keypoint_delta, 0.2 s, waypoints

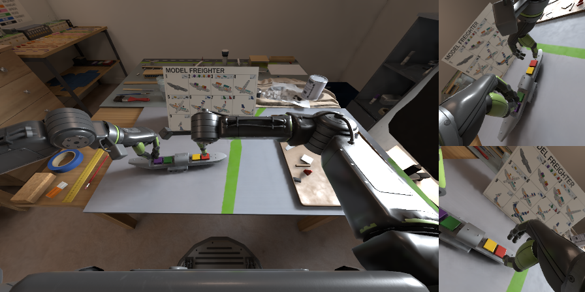R -57 428 358, 0 100 0, -9 0 100, 37, tips 14 21 124, 24 73 125, 6 73 125, -10 41 65, -21 39 59. L -221 393 296, 1 100 0, -54 1 -84, 0, tips 15 -41 124, 24 -49 125, 6 -50 125, -10 -41 61, -21 -40 55. Base. Head 0 49. Camera 535, 0 76 65, 100 0 0

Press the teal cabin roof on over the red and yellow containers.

R500478500501500495500501504t500500500i500500500m500500500r500500501l500500500 Lt500496499i499502499m500502499r500500500l500501500 B500500500
